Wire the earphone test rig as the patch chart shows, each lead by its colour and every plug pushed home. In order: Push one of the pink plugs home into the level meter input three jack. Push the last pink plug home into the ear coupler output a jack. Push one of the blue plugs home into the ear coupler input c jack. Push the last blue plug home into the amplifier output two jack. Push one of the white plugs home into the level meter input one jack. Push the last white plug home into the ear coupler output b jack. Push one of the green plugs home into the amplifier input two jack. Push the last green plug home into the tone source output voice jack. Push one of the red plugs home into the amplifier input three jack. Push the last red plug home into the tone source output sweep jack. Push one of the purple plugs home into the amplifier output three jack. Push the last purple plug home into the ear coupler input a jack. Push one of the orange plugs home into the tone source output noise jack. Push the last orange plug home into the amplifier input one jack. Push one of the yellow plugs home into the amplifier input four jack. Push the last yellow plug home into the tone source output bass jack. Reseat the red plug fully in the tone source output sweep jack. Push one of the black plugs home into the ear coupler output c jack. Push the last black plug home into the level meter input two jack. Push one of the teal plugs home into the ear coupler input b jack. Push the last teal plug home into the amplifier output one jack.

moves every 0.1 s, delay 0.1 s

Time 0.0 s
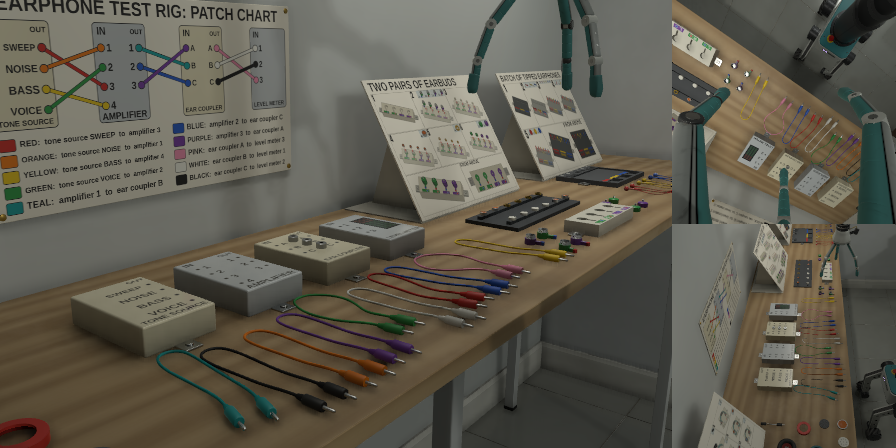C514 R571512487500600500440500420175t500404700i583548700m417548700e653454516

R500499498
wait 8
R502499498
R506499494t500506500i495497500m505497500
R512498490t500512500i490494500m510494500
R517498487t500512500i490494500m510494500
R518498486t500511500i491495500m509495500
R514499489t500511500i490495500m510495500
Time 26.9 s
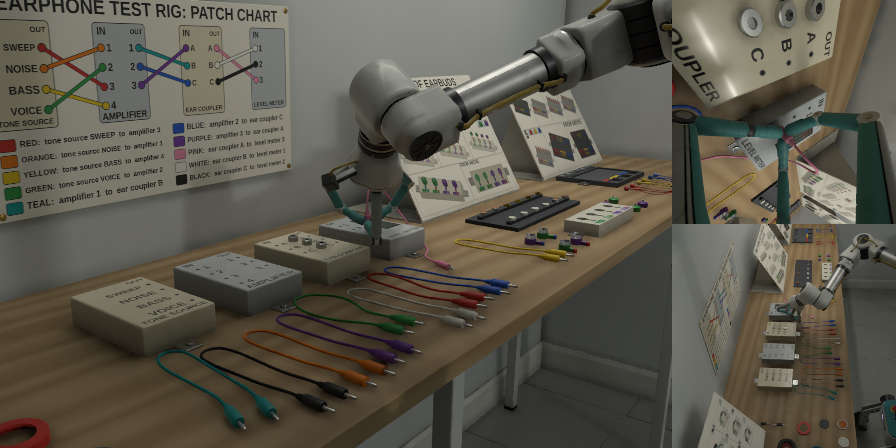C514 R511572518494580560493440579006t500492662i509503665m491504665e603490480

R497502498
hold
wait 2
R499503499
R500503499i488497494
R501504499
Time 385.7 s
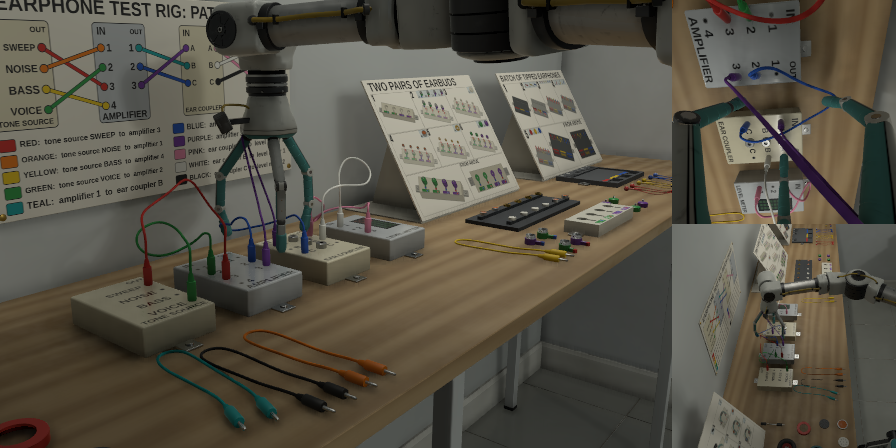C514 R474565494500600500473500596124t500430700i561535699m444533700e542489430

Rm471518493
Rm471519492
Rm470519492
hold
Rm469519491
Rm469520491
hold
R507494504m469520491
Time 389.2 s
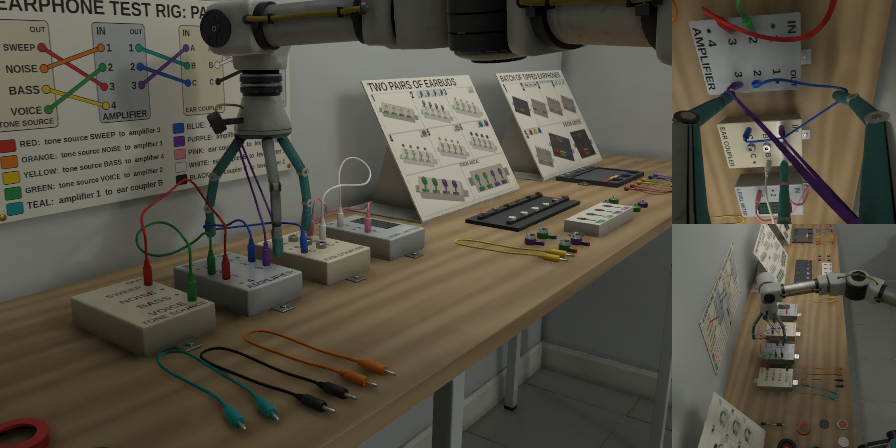C514 R472565492500600500472500596158t500413700i576544700m430541701e541489430

hold
R508498506i513508495
R509496506
R509494507
R509492507
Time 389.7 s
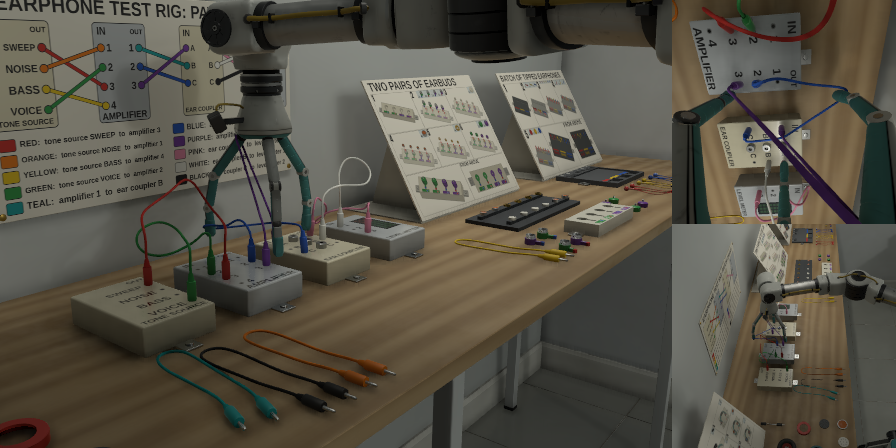C514 R472565492500600500472500596158t500413700i576544699m430541701e541489430

R501499499500500500500
Ri512507495
hold
hold
Ri513507496
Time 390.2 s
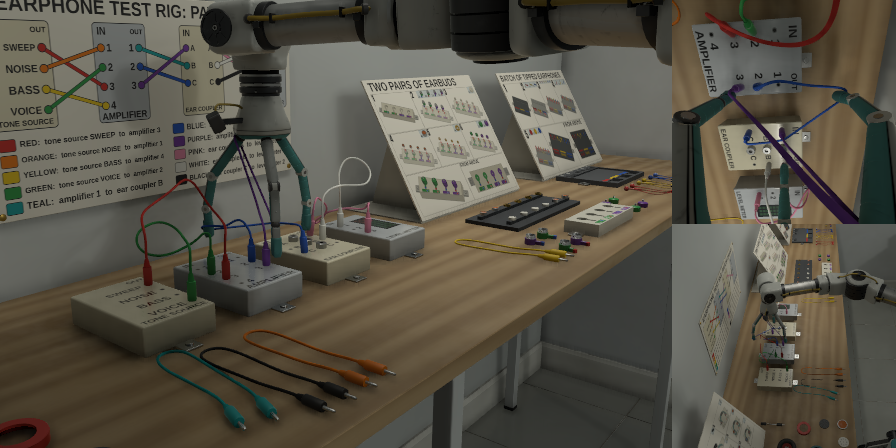C514 R472565491499600499471501596161t500413700i576544699m426543699e542489430

hold
R506499504t500496500i514508497m462521482
R506501504t500491500i518511495m458523480
R506502504i519511494m460522481
R507503505i519511493m462521481
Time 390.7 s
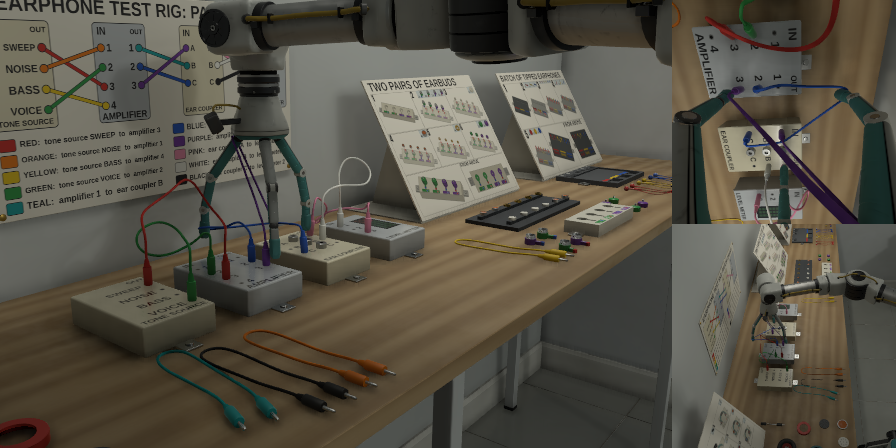C514 R471565491500600499471501596171t500405700i580547701m423545700e541489430

Ri519510492m462520480
hold
R506502505i519510491
Ri519510490m460520479
Ri519510490
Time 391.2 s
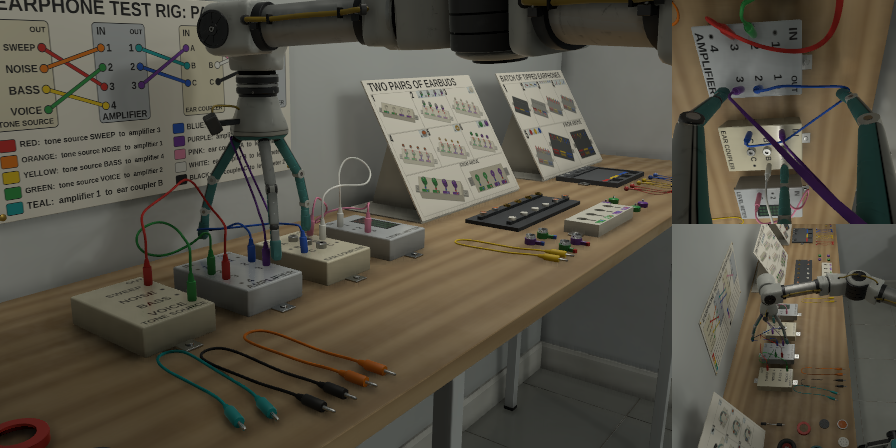C514 R471566491500600500471500596174t500404700i582548701m423545701e541490430

R506501506i520510490
R507500506i520510490m460520479
Rm459520479
R507500505i520510490m459520478
R507500505i520510489m458520477
Rm457521476
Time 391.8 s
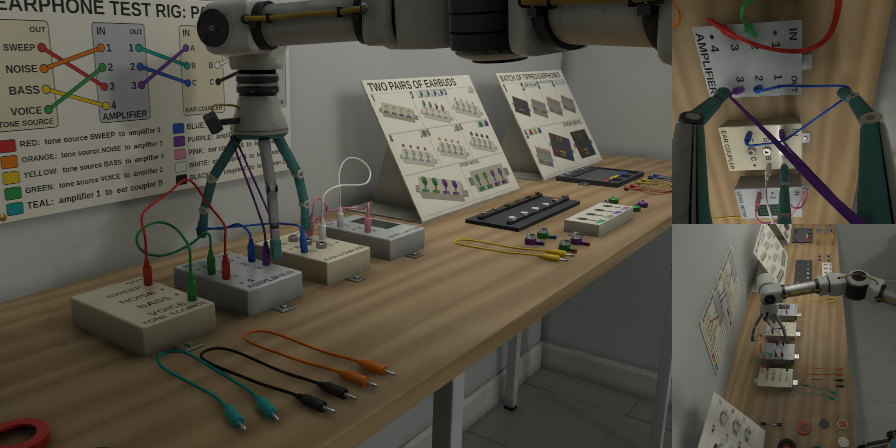C514 R471565491500600500471500596174t500404700i583548700m423545702e541489430

R506499505
hold
hold
Ri496498500m484507493
Ri489494502m499500498
Ri475486507
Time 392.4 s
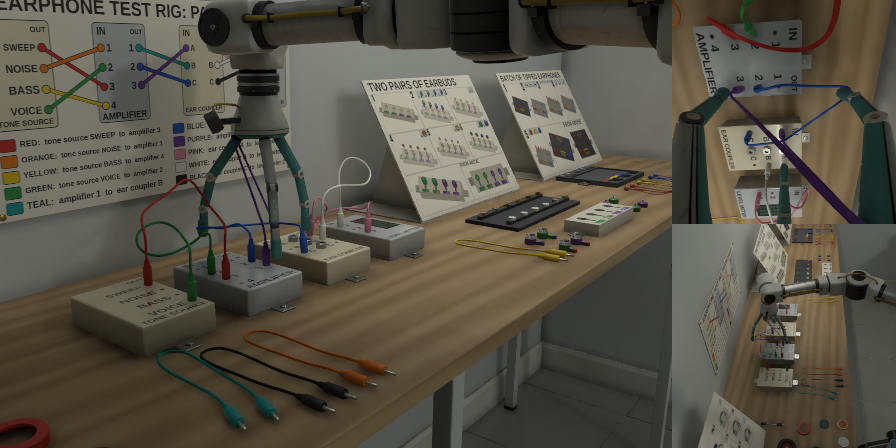C514 R472565491500600500471500596170t500404700i579545700m425543702e542489430

Ri475486505m495503497
Ri475486504
Ri475485501m496503495
Ri475486500m492505494
Ri475486498m492505494
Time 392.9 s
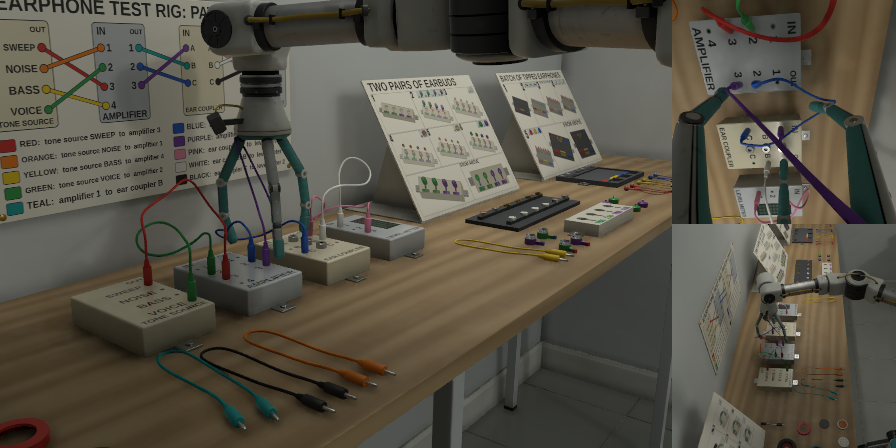C514 R472566492500600499472501596129t500404700i536520706m434538700e541489430

Ri475486496m488508494
Ri476486494m485510494
Ri477486492m483511496
Ri480488491m489507499
Ri486492492m494503501
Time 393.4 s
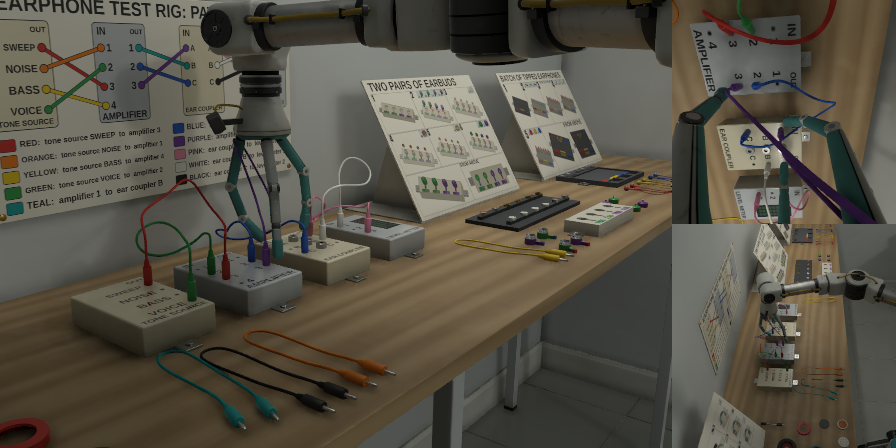C514 R472566492500600499472501596105t500404700i501500698m431540697e541489430

Ri490495492m497501502
Ri493496493m497500503
R503498499i494497493m495501502
R502497498i495497493m492503499
R502495496i495497493m489506496
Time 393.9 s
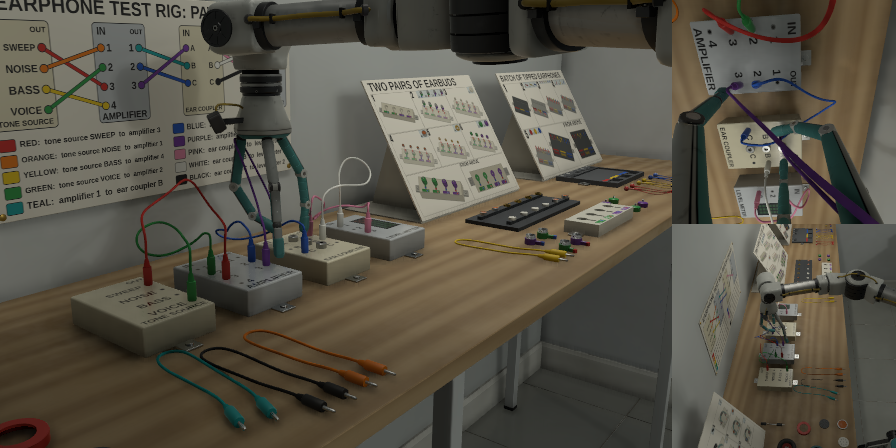C514 R472565492500600499472501596114t500404700i485492685m433538703e541489430

R502493495i496497493m488507494
R502492495i496498492m492505493
R503491495i497498494m492505493
R503491495m492505495
R503490494m493504499
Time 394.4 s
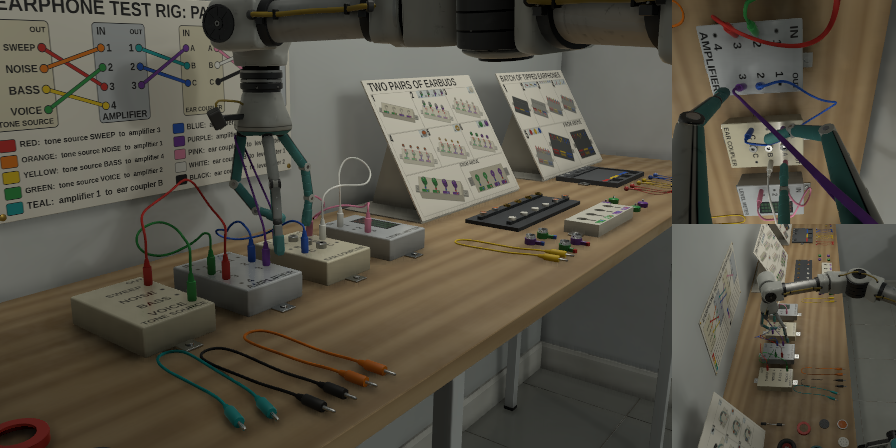C514 R473564491500600499472501596123t500404700i478487674m428542696e544488431

R503490495m499501503
R503490495m507496506
R503491495m508496506
R502491494m504497502
R502490493m499500499
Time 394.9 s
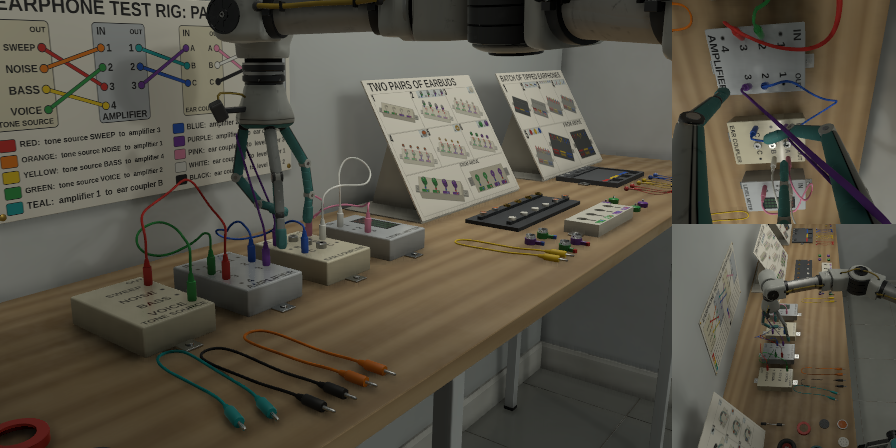C514 R473561490500600499472501596121t500404700i478487673m432540702e546487432

R503491494m498501498
R503492494
R503493494
R503492495
R503491494
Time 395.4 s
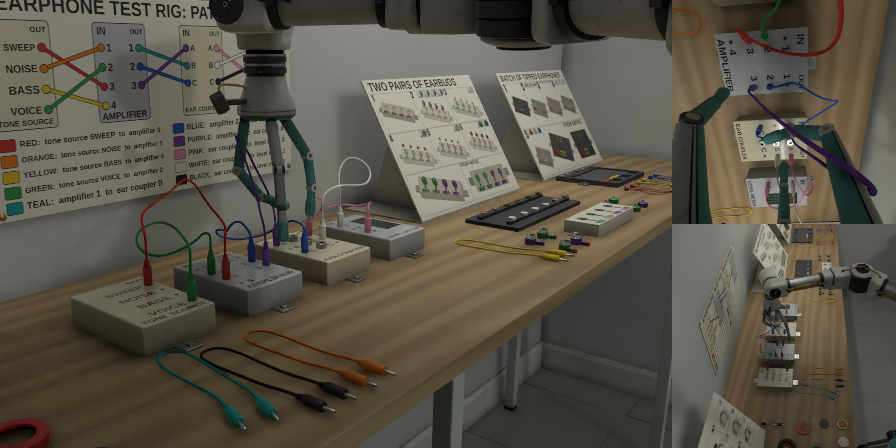C514 R474558488500600499472501596122t500404700i478487673m430540700e549485432

R503491495
R504492495
R504492495
R504492495e501495500
R504492496
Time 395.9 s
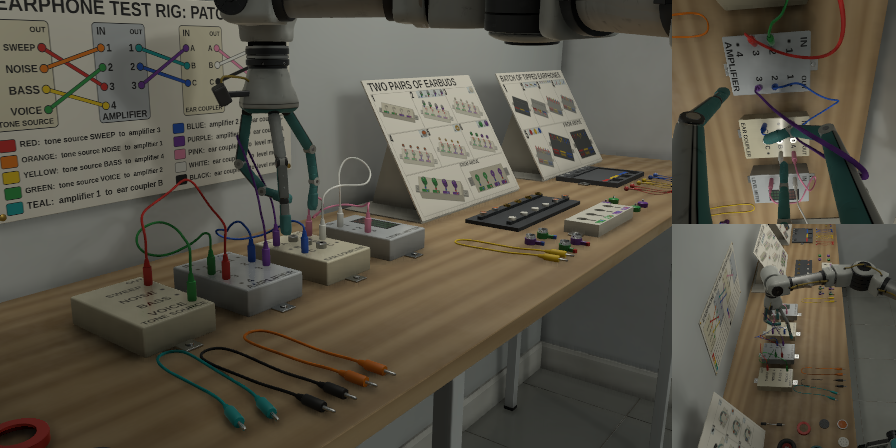C514 R475556487500600499472501596122t500404700i478487673m430540700e551484433

R504492495
R503491495
R504492495
R504492495
R504492495
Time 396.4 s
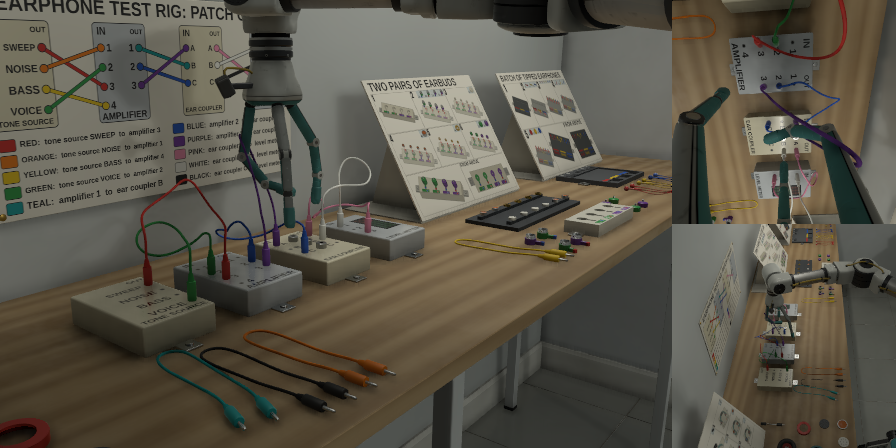C514 R477553486500600499472501596122t500404700i478487673m430540700e553482433

R504492496
R504491496
R503492496
R503491495
R503492495
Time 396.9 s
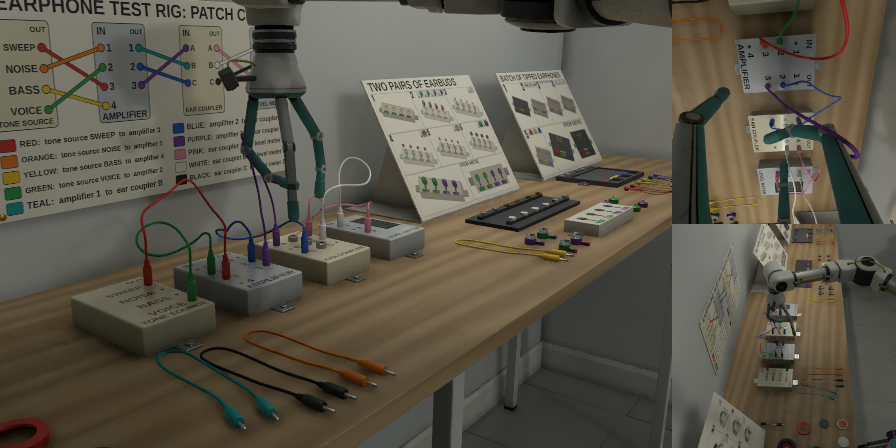C514 R478551485500600499472501596122t500404700i478487673m430540700e555481434

R504491495
R504492496
R504492496
R504492496
R504492495
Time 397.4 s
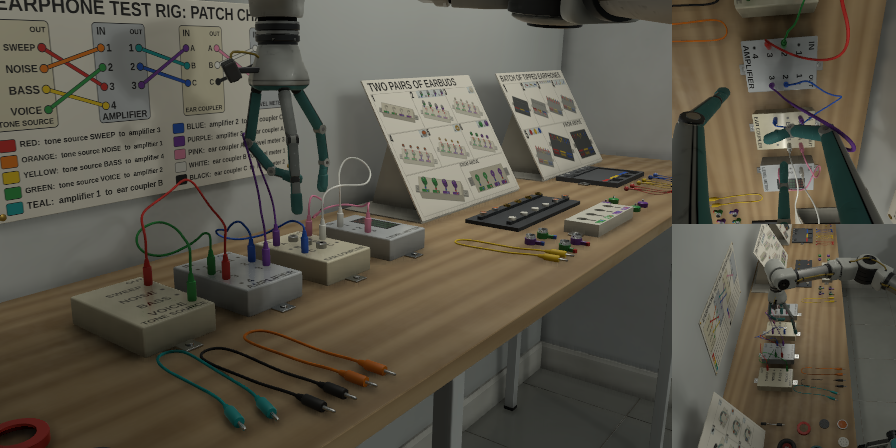C514 R479548484500600499472501596122t500404700i478487673m430540700e557480434

R503492495
R503492495
R503491495
R503491496
R504491496
